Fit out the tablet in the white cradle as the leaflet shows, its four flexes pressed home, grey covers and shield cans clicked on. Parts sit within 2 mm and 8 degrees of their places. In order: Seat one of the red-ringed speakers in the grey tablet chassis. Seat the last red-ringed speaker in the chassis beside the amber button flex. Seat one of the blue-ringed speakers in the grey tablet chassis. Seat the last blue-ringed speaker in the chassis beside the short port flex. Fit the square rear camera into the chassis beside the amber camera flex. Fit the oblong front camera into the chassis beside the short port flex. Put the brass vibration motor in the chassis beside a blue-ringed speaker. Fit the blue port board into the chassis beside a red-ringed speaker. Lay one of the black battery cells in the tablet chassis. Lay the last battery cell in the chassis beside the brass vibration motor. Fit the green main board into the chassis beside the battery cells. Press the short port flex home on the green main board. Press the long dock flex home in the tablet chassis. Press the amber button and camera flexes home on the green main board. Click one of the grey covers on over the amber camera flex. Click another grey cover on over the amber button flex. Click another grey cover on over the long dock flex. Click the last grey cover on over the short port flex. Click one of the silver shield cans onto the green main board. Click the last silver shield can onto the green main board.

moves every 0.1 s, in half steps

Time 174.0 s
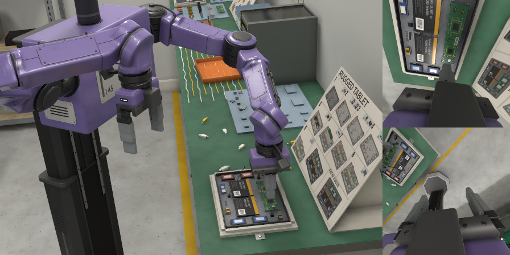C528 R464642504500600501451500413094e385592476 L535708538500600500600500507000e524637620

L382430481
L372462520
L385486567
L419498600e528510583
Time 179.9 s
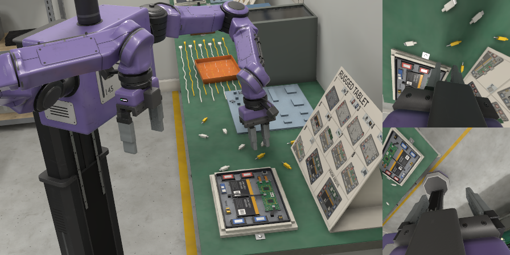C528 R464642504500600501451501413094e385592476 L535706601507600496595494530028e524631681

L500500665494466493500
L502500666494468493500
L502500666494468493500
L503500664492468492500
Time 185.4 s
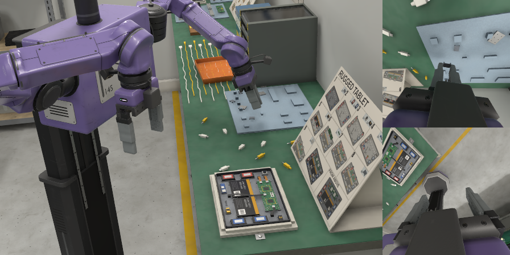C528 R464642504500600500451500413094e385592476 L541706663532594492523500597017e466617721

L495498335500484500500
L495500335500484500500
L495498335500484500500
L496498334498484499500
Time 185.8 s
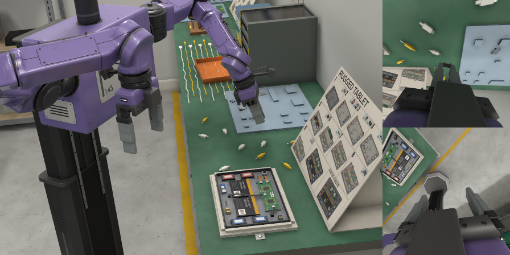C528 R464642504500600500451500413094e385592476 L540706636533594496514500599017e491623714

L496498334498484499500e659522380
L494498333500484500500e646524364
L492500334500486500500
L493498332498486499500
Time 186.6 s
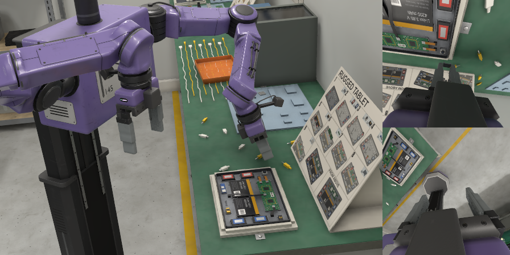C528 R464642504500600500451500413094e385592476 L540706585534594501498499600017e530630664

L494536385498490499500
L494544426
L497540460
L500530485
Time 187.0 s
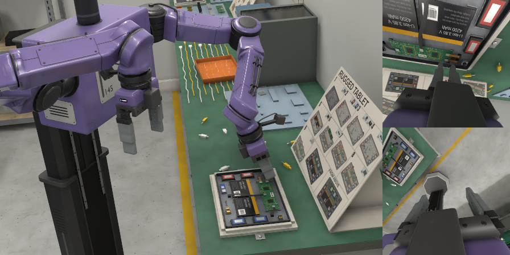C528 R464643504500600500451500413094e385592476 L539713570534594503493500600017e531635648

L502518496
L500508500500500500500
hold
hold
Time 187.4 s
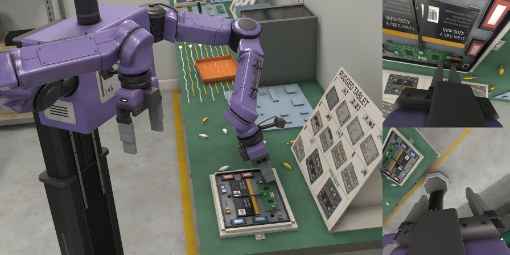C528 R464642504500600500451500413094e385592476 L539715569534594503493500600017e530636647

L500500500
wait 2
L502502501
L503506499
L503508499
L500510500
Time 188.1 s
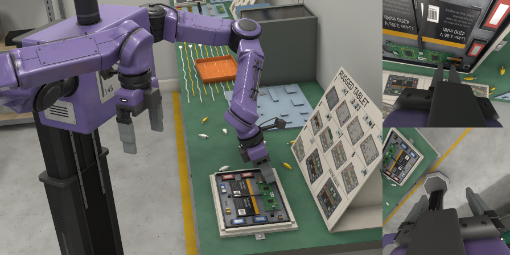C528 R464643504500600501451501413094e385592476 L539716569534594503493500600017e530636646

L500508500
L500508500
hold
hold
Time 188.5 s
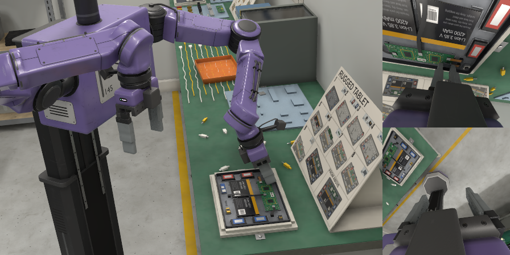C528 R464642504500600500451501413094e385592476 L539716569534594503493500600017e530637646

hold
L500502500500500500503
L500500500
L497494501
L496488500498500504500
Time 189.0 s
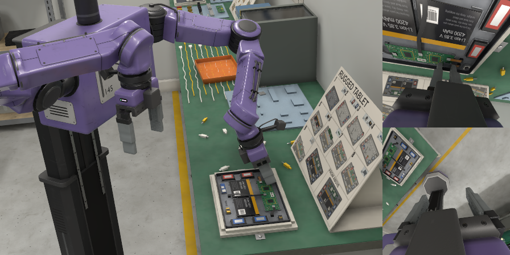C528 R464643504500600501451501413094e385592476 L539716569534594503493500600020e530637646

L492486499499500519500
L489492500497500538500
L489498500495500552500
L489504500496500557480
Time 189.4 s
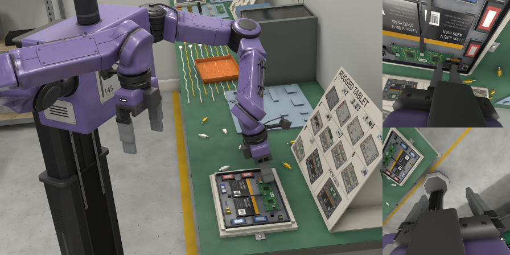C528 R464642504500600501451501413094e385592476 L538715569518598502493500600020e530637649

L494504500496500542500
L496506498
L498508499499500508500e497514503
L498512499
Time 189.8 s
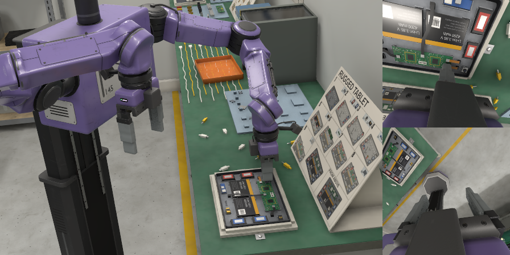C528 R464643504500600501451501413094e385592476 L537716569501600500493500600000e530639650

L499518502
L502520501
hold
hold
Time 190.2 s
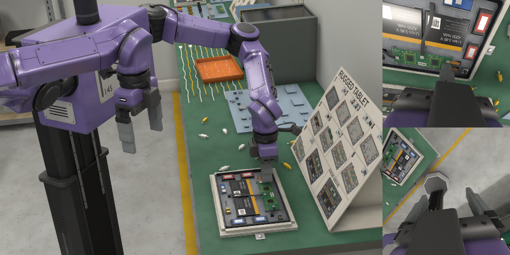C528 R464642504500600500451501413094e385592476 L537717569501600500493500600000e529640650

hold
L502506501
L502494501
L502476496
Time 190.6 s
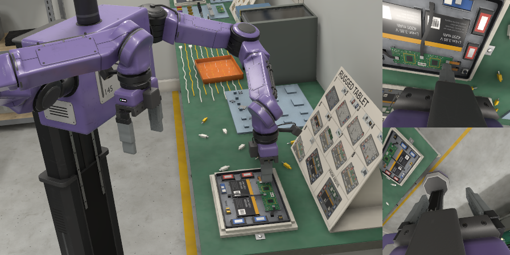C528 R464643504500600501451501413094e385592476 L537717569500600500493500600000e529640650

L502454501
L497440538501500498500
L494440586500500496528
L493456631501500492500
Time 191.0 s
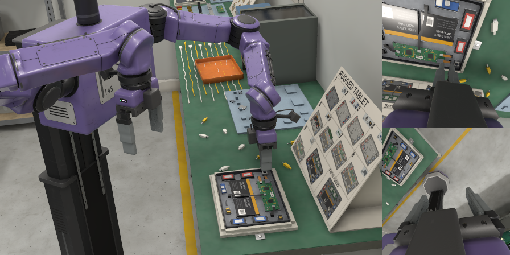C528 R464643504500600501451501413094e385592476 L536708576502600500493500600026e530636656

L492474659499502491500
L491488670502502490500
L491496672501502492500
L489500671502502490500
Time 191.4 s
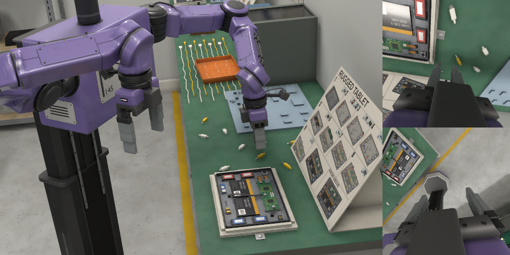C528 R464642504500600501451501413094e385592476 L535706603508600500494501600028e524630681

L489502671502500490500
L489502671502500490500
L490500669502500490500
L490500669502502490500
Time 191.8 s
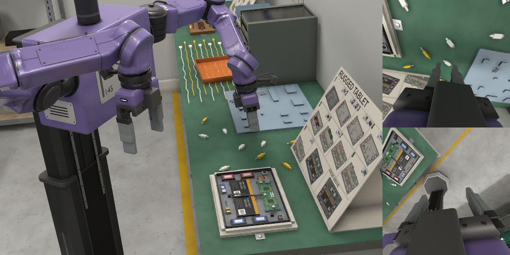C528 R464642504500600501451501413094e385592476 L534706631514599500495501600028e505625705

Re498500499 L490500669502502490500e340454596
L490500669502502490500e336446576
L490500669502502490500
L490500669502500490500
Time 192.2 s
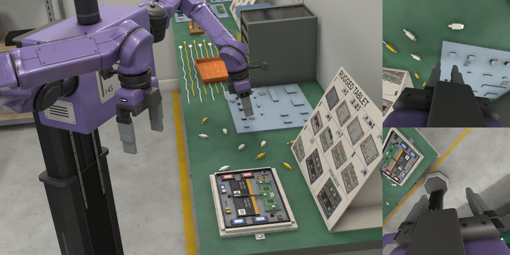C528 R464642504500600501451501413094e385592476 L532706659519598500496501600028e479617718

L491500670502500490500
L491500670502500490500
L491500670502502490500e379462495
L490498669500502489500e397464487
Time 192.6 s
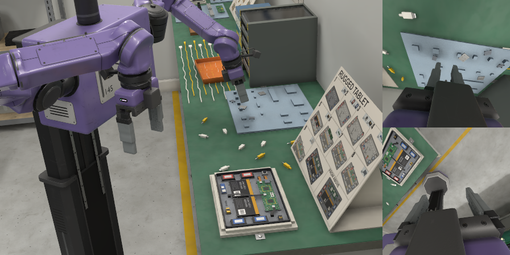C528 R464643504500600501451501413094e385592476 L531706683524597500497500600028e455610720

L490498669500500489500e413472485
L491500672501500487500e433484485
L493502671503500488500
L496508654502502490500
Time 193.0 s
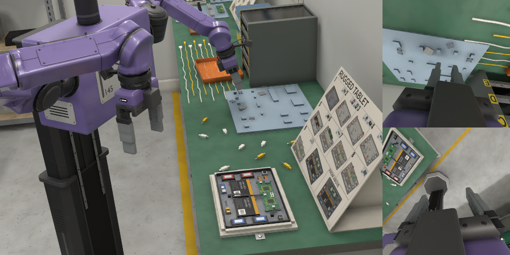C528 R464643504500600501451501413094e385592476 L529706714531595500497501600028e443607718

L500514628501502492500
L504520588
L506524552502500496500
L506520526
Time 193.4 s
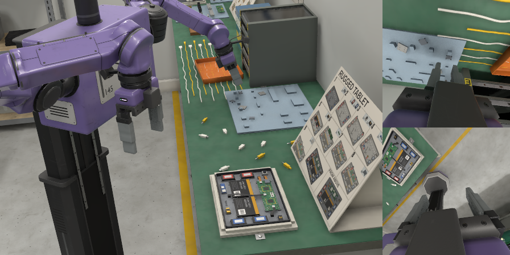C528 R464642504500600501451501413094e385592476 L529709728534594500498501600028e441610718

hold
hold
hold
hold
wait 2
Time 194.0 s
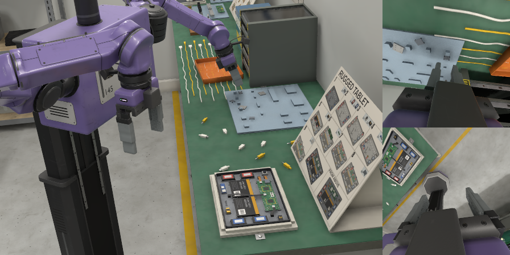C528 R464642504500600501451501413094e385592476 L529710729534594501498500600028e442612718

L506516500500496500497
L511530500500492500500
L515540500500492500500
L514538502
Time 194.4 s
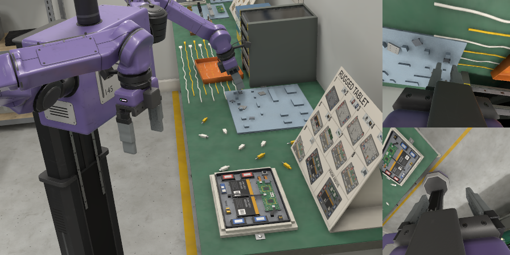C528 R464642504500600501451501413094e385592476 L531715729534594502494500600025e444613719

L513532501
L508524501500498500500
hold
hold
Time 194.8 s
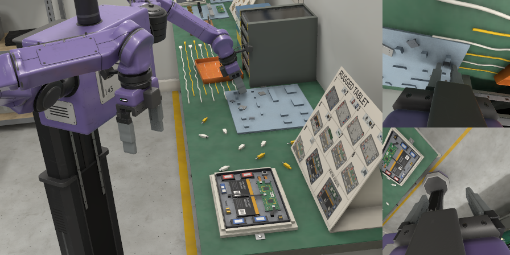C528 R464642504500600501451501413094e385592476 L533719729534594502493500600025e448616720

L500502500
hold
L500500500500500500490
hold
hold
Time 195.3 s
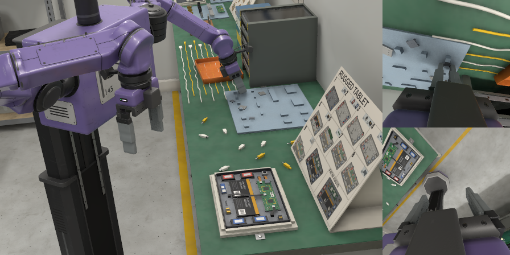C528 R464642504500600501451501413094e385592476 L533719730534594502493500600017e448616720

hold
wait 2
L498482504
L499462502
L506440476
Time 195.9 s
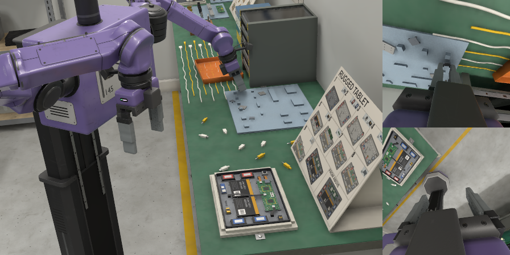C528 R464642504500600500451500413094e385592476 L532715730534594502493500600017e447615720

L516430442
L528440397
L535458365
L537480344e547492507
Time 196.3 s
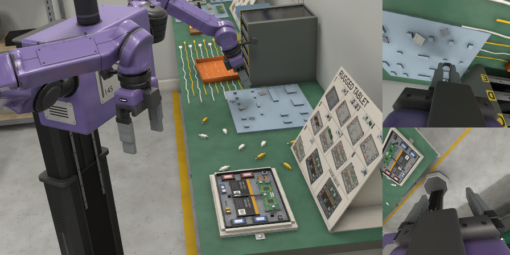C528 R464643504500600500451500413094e385592476 L537706713534594502493500600017e446611719

L532492340e564504507
L529498339
L524498339
L523498338
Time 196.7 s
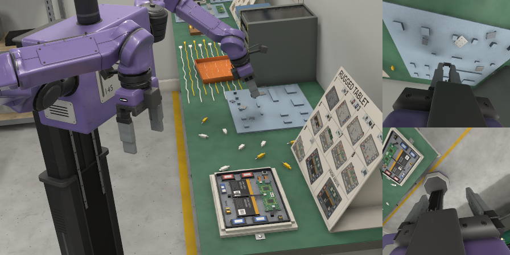C528 R464642504500600500451500413094e385592476 L541706690534594502493500600017e457612721

L518498338
L514500337
L512500338
L507500338
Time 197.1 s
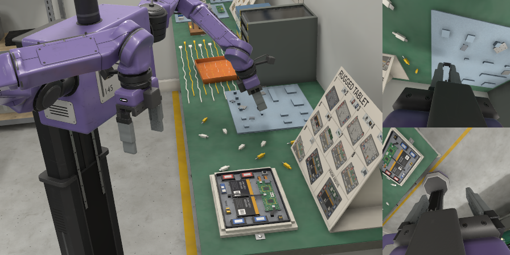C528 R464642504500600500451500413094e385592476 L545706660534594502493500600017e476618719

L504498337
L497498336
L495498337
L490500338e635532396
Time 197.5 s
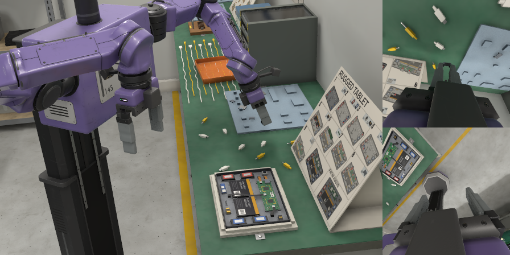C528 R464642504500600500451500413094e385592476 L545706634534594502493500600017e499624709

L488500337e625534383
L484500337e613532370
L479498337e598532359
L475498338
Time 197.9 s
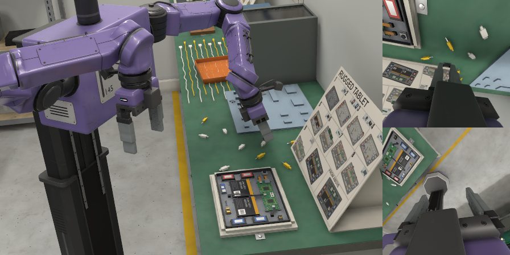C528 R464642504500600500451500413094e385592476 L543706607534594503493500600017e519629689

L471498338
L466504338
L463510339
L467524362
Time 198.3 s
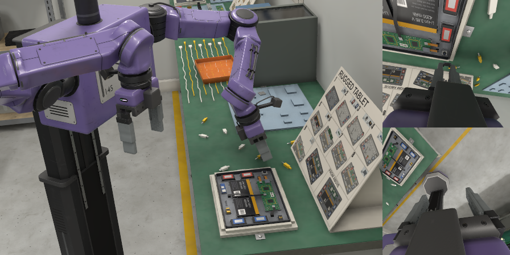C528 R464643504500600500451500413094e385592476 L538707581534594503493500600017e530633663

L470536390
L481540431
L489540463
L497528486
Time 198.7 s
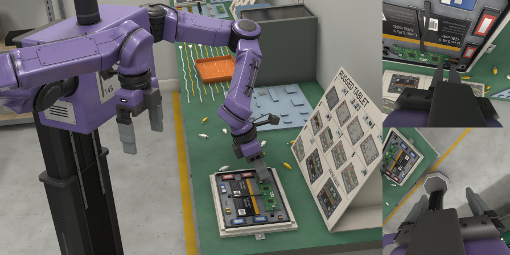C528 R464643504500600500451500413094e385592476 L535713569534594503493500600017e530637647

L498518495
hold
hold
L500500500
hold
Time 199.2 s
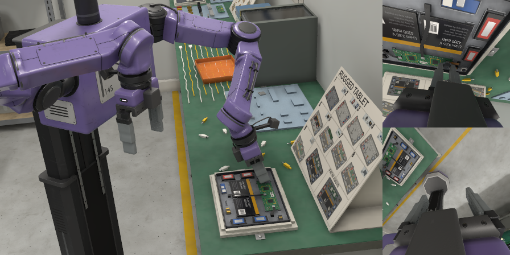C528 R464643504500600501451501413094e385592476 L535715569534594502493500600017e530638647

hold
L500502500
L500504500
L500508500
L500510500
